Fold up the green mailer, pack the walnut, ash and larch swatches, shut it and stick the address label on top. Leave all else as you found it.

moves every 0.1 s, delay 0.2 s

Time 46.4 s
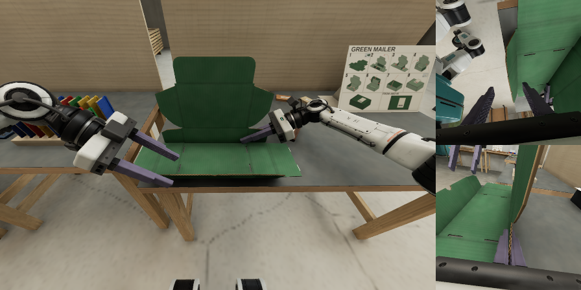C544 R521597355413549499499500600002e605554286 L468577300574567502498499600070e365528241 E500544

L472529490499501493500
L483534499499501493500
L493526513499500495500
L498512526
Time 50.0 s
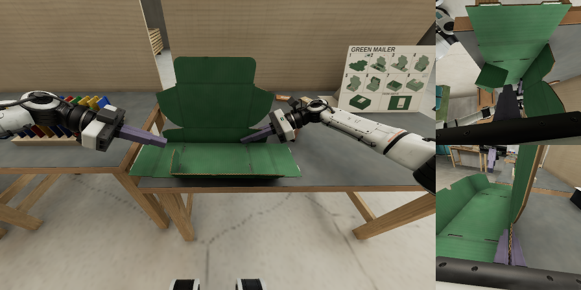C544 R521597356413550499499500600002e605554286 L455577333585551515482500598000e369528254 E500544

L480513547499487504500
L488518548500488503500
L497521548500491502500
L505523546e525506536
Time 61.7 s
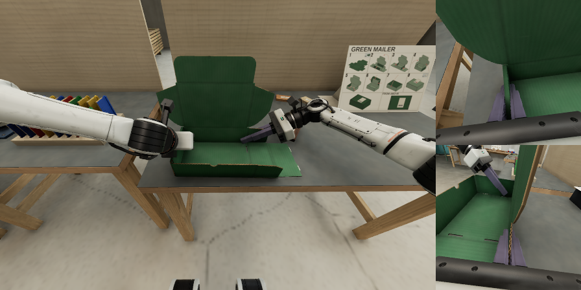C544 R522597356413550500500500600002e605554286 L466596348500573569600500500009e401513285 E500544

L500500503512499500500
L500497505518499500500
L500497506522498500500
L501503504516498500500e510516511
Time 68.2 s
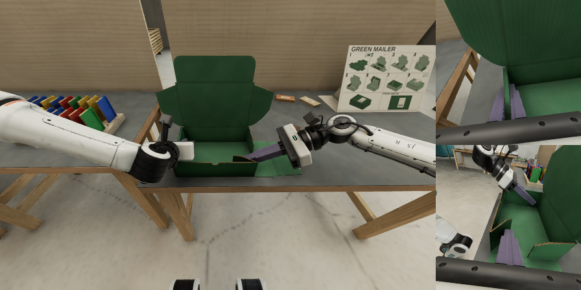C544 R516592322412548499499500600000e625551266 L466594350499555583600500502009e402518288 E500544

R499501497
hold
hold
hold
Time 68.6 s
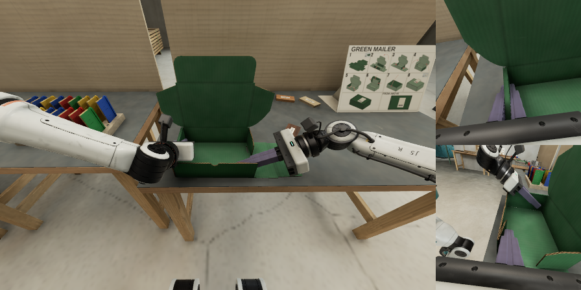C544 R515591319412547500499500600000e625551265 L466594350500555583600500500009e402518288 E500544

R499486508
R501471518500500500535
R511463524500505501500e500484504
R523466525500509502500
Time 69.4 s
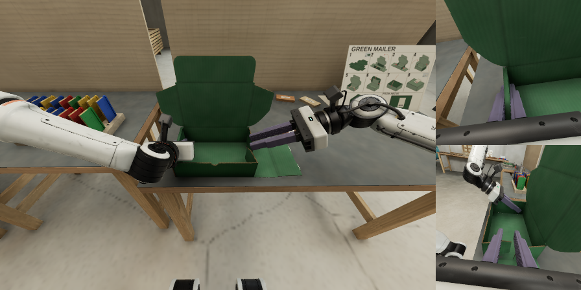C544 R529576332412545514515499599035e629545260 L466594350499556583600500501009e402518288 E500544

R550506517500512502500
R550506517500511502500
R550508516501511502500
R549512515501512502500
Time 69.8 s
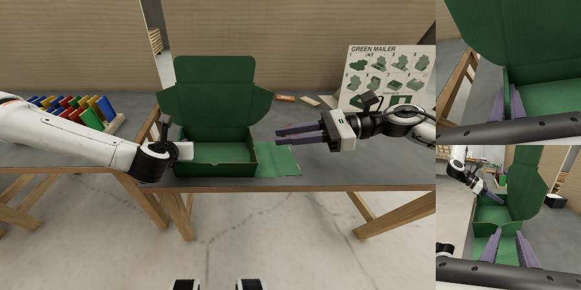C544 R551578340414541529532499595035e633545249 L466594350499556583600500501009e402518288 E500544

R545520511500512502500 L500500501502500497500
R540529506500511502500 L499500501502500493500
R526536502500508501500 L498500501501500490500
R510537501500505500500 L498500500501500490500
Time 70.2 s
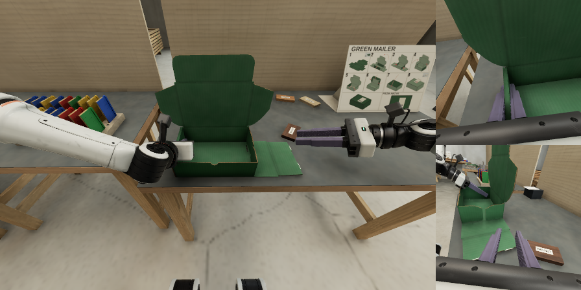C544 R570586345419538544548500588035e635545242 L465594350502555583600495501009e400519287 E500544

R491524500500503500500
R479508500e499501504 L499500500501500498500
R473500500e499498505
R473499501 L500501501501500500500
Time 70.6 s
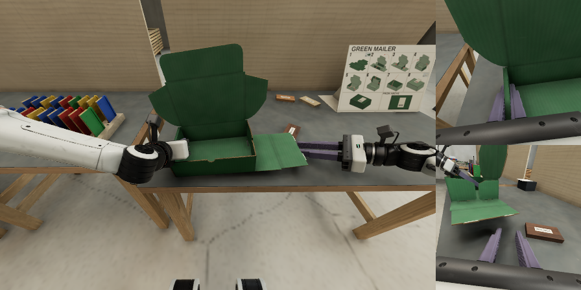C544 R569597345421537548552500585035e635547242 L465594350507555584599486501009e395521284 E500544

R475495507500502499500 L501501501501500504500
R477489514499505499500 L502501501501500507500
R477482510497506497500 L502501501501500509500
R477477503496507495500 L502500500502500509500
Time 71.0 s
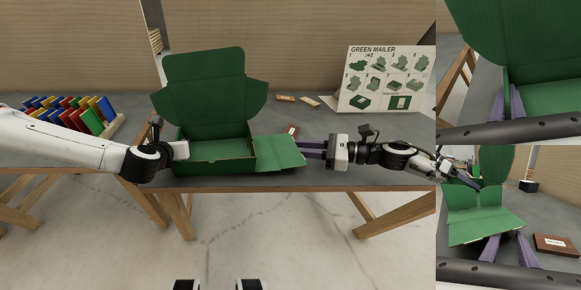C544 R558595348423539551555500583035e634547246 L465595350504556583600492501009e398520286 E500544

R478477500496508494500 L501500500502500506500
R478480499496508495500
R478483498496508496500e498483511
R478486498496508496500e496483513 Le502501501
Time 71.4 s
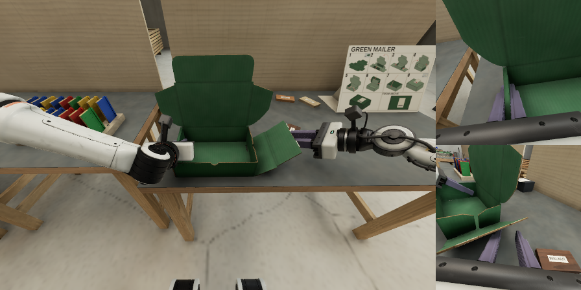C544 R548585348432547557564500577035e634541248 L465595350499555583600500502009e402519288 E500544

R479487499495508496500
R478489499494511496500
R475489499494514496500
R477489499495516496500
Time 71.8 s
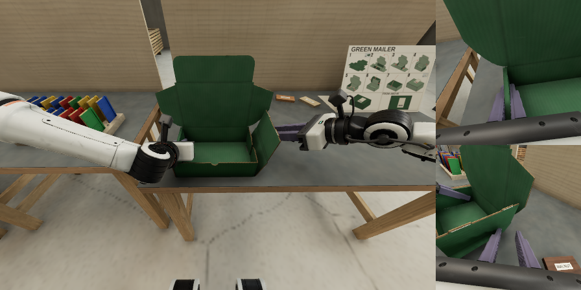C544 R539579347444555561573500568035e632535255 L466594350499555583600500501009e402518288 E500544

R483490500497518498504
R487491499498518499500
R487494499497518500512
R484498498497517501500
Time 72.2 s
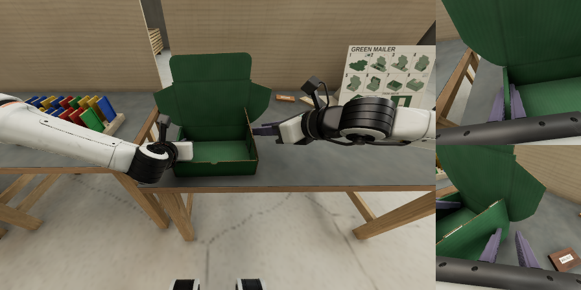C544 R532576347464561570589498546034e624532268 L465594350499555583600497503009e401519287 E500544

R482502498496516501521
R478508497494515502500
R475514497493513502507
R475519497492510503500
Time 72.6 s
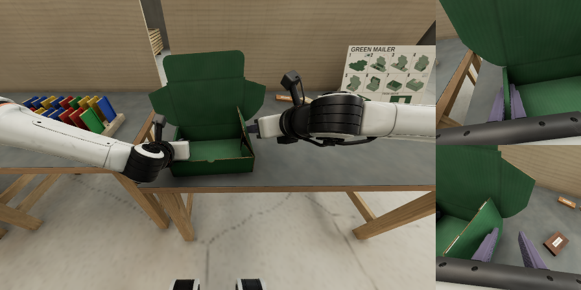C544 R531575347489565575598497518050e612529282 L462595350497556583600498505009e399519286 E500544

R475523497492505504507
R476526498493502505500
R477532498492500506500e485510510
R479540500491498505503
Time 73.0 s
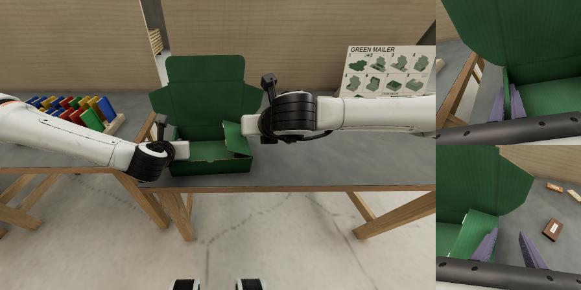C544 R529579348503570572600496500053e601529290 L460595351493555583600501507009e401519288 E500544

R500503503500500500500 L500503502499500500500
hold
R497503503499499500495
hold
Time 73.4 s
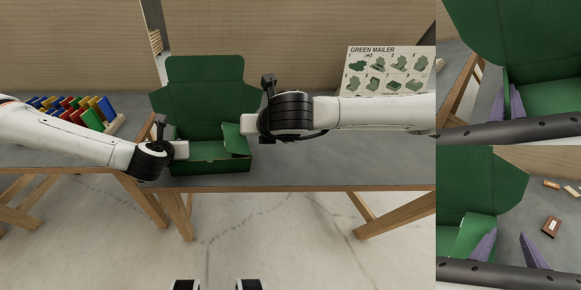C544 R530578348505568573600496497055e601528290 L459594351493555583600501508009e400518287 E500544

L503503500500501500500
hold
hold
hold
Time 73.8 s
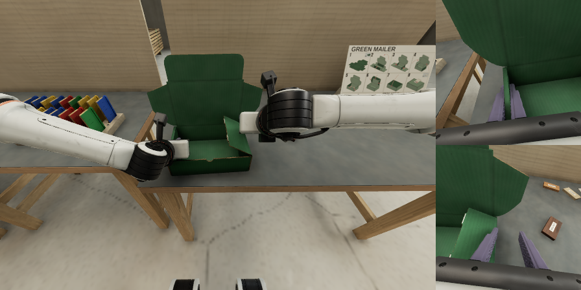C544 R530578348504569572600497497052e601528290 L459594351492555583600501508009e401518287 E500544

hold
L502503500
hold
hold
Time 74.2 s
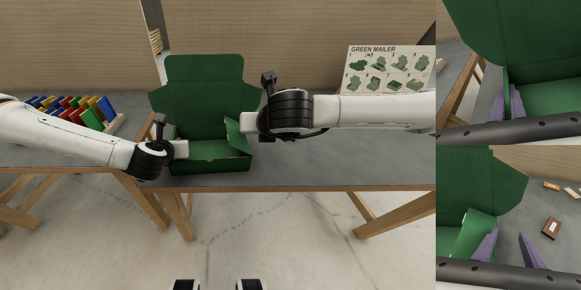C544 R530578348504569572600497497052e601528290 L459594351492555583600501508009e401518287 E500544

hold
R498506500498499500500
R493501502498496501500
R488496504498494503504
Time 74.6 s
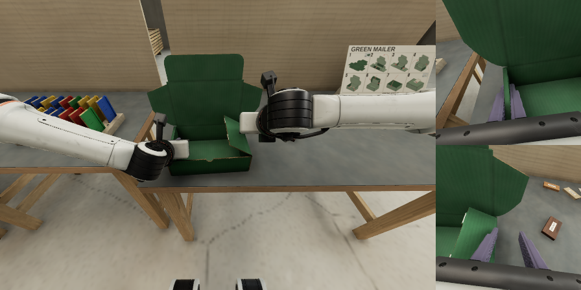C544 R530578348504569572600497497052e601528290 L459594351492555583600501508009e400518287 E500544

R485494505498493503500
R483496504499493503500
R481498503499493503500
R489500504498495501500
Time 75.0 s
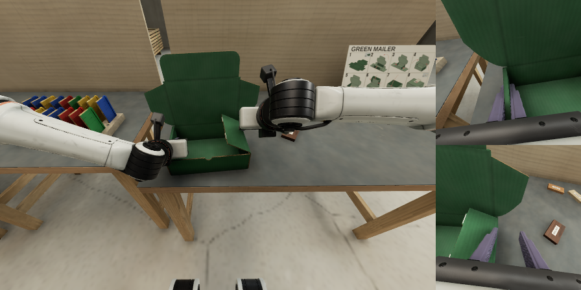C544 R525575350497570571600499505056e601527290 L459594351492555583600501508009e400518287 E500544

hold
hold
R499502500500499500500
hold
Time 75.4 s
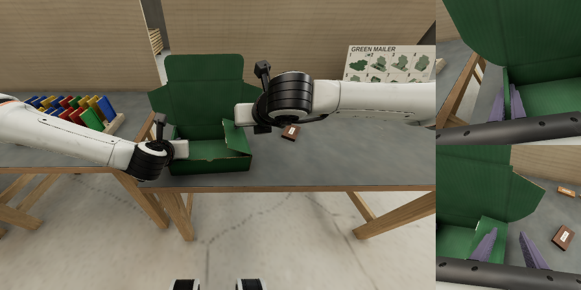C544 R522575351493571570600500509056e601527290 L459594351492555583600501508009e401518287 E500544

R499502501
R495506502501500501500
R490509504502501501500
R492507503
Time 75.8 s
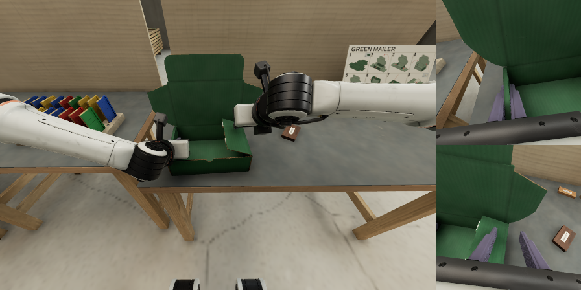C544 R521576351493570571599500510056e600528290 L460594351493555583600501508009e401518287 E500544

R497503502
hold
hold
R497508502499500499500
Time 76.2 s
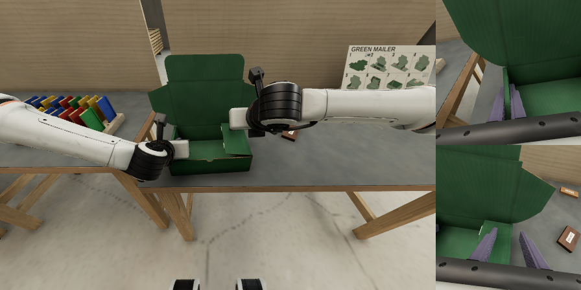C544 R519577352493569572600501509056e598529292 L460594351493555583600501508009e401518287 E500544

R495514504498500499500
R496512503
R499506501
hold
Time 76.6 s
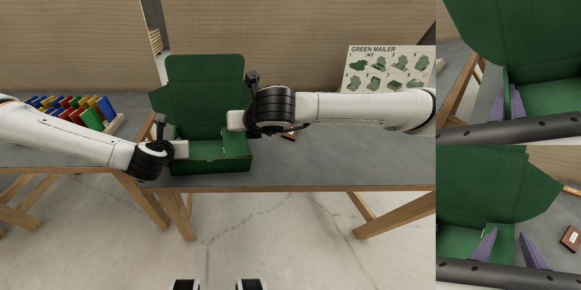C544 R518581353493571571600500509056e596530293 L460594351493555583600501508009e401518287 E500544

hold
hold
hold
hold
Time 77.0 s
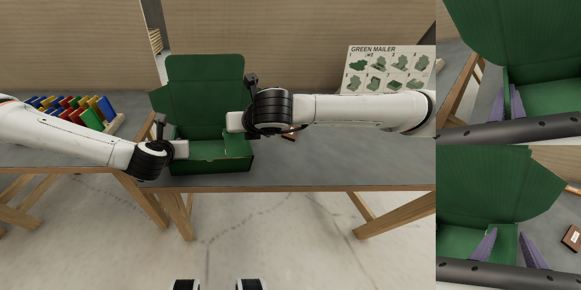C544 R518581353493571571600500509056e596530293 L460594351493555583600501508009e401518287 E500544

R501509502498500500503
R502516503496500500500
R503520503495500499500
R504521503495500499496
R505520504495500499500
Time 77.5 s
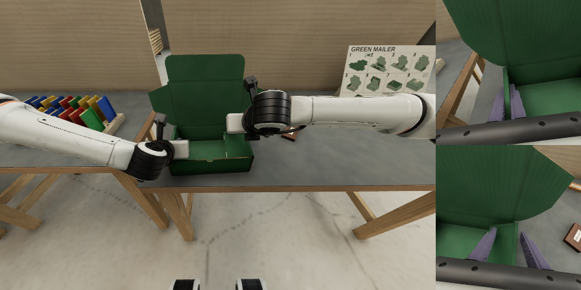C544 R518586353493573568600501509059e596533293 L460594351493555583600501508009e401518287 E500544

R505519505496500499493
R506519505496500499500e500503500
R506517505497501499500
R504511503498501500500
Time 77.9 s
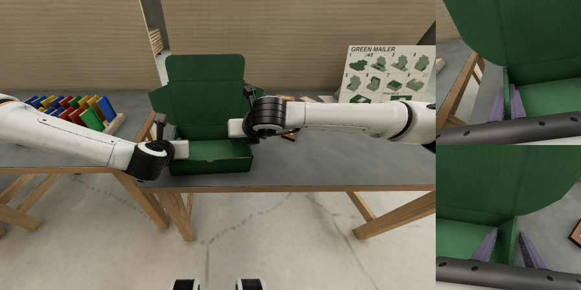C544 R520594355494578563600500510053e596535293 L460594351493555583600501507009e401518287 E500544

R501505501499500500500
hold
R500500501500500499460
R500500501500500500460
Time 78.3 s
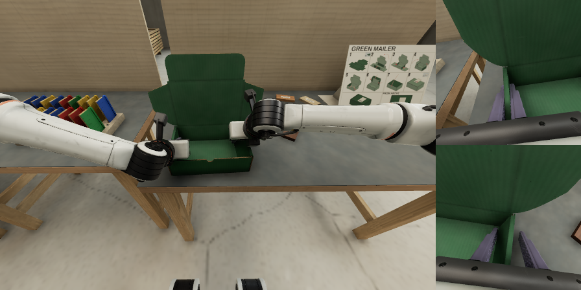C544 R521596356494579561600501509052e597536293 L460594351493555583600501507009e401518287 E500544

R500500501500500500460
hold
R502500501500501499460
R504500501500501499490
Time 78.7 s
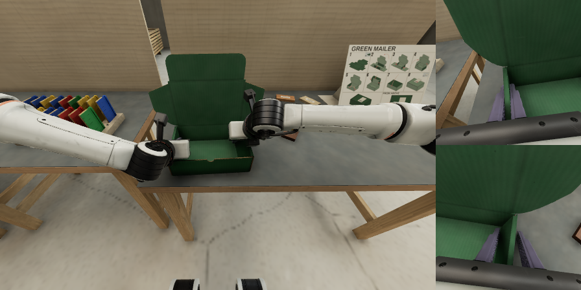C544 R520596355493579561600501510027e596536293 L461594351494555583600500507009e401518287 E500544

R500501500500499499492
R500501501500499499492
R500501501500500499483
hold
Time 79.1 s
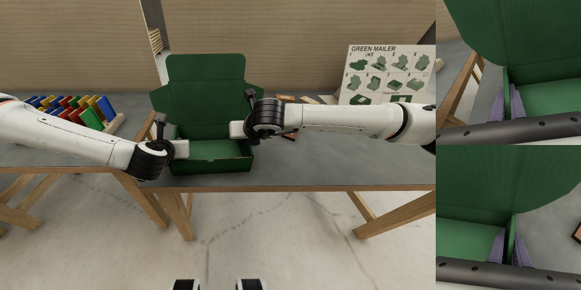C544 R521596356494579561600501509015e597536293 L460594351494555583600501507009e401518287 E500544

hold
hold
R499500500506499501497 L500503500499500501509
R499498500512499501500
R498497502516499501500 L499504500
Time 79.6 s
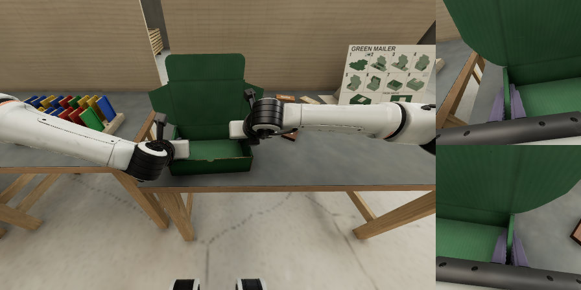C544 R521596356495579562600500508009e597536293 L460594351493555583600501508009e401518287 E500544

R497497503518498502509
R497503501514498502500
R498509499
R498514499
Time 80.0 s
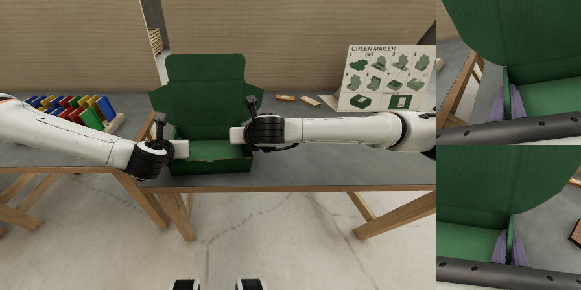C544 R521594357494566575600500508010e598539292 L460594350493556582600501507010e400518287 E500544

R499516499
hold
R499516499504499500514 L500501502501500500514
hold
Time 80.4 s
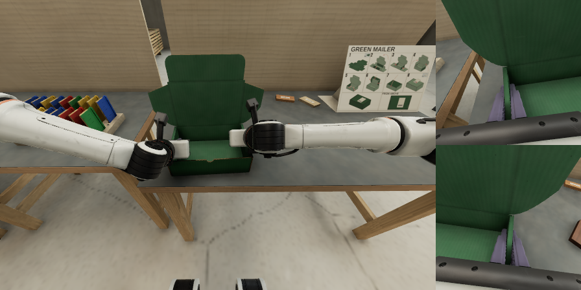C544 R521595357494566575600500508010e598540293 L460595351493557582600501507010e401518287 E500544

hold
hold
hold
hold
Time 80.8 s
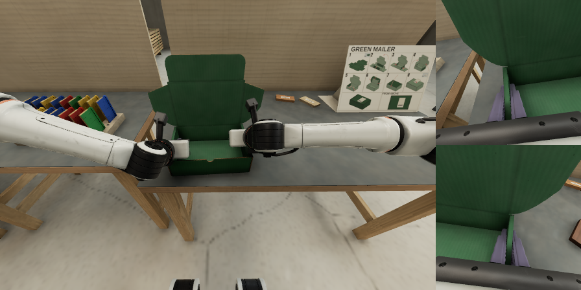C544 R521595357494567574600500508020e598539293 L460594351493557582600501507023e400518287 E500544

R502512501508500499500 L500502502501500502500
R505508501508500493500 L497507503501499507500
R508507501508500487500e487500507 L495512503501499511500
R507510502509500490500 L495517503501499509500
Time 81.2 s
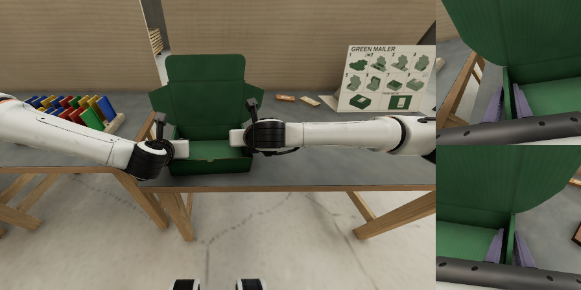C544 R520596357493568573600500510024e597539293 L460594351492556582600503507024e402518288 E500544

R505516501 L498520503
R504518500505501499500 L499520504
R503516500505501500511 L499517504503498501511
R500504501507501506500 L501505505506498496500
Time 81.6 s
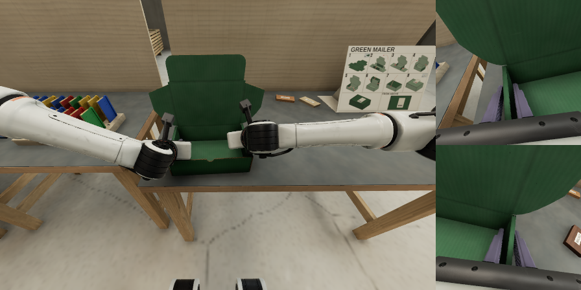C544 R522595358500567575599489510024e595538295 L459596351488558581599511506024e404517289 E500544

R498490500507501511500 L504490505507497491500
R498470494507501509500 L503470499508497494500e495490495
R500452488 L501453489506498498500e495476490
R501448482 L501449482e494472486
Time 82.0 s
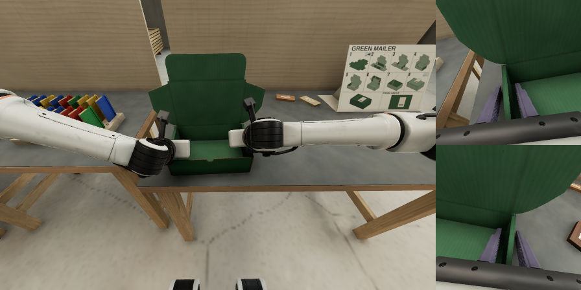C544 R521593355494567574600499509035e599536292 L461593350493559581600501508035e400515285 E500544

R504455479502500500505 L498454479501499500505e491472481
R516465476 L488463477494500500500e480476471
R528474474500500499500 L477472474487500500500
R535485472495500499500 L470482472483500499500
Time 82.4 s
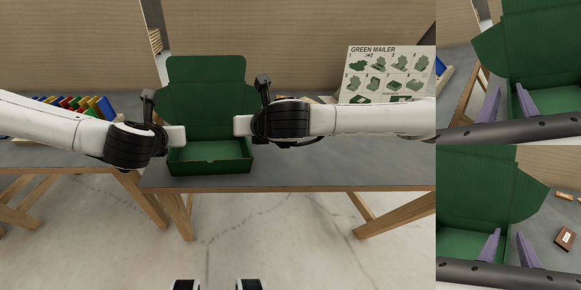C544 R522573347493563577600501509040e604528288 L460573342493557582600500509040e394504276 E500544

R538492471489500499500 L467488470481500498500
R540495470486500498500 L465491469481501498500
R540496470486501498500 L464493468482501498500
R540497470486501499500e525498464 L464495468481500498500
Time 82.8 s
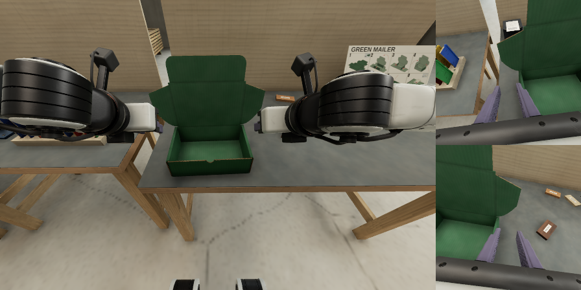C544 R538567335493570571600500509040e618525274 L447566330495576565600500508040e379505258 E500544

R540498470486501499500e523499463 L465495468481500498500
R540497470486500498500 L465494468481500498500
R540497470485500498500 L463494469482500499500
R540496471485501499500 L463494470487500500500
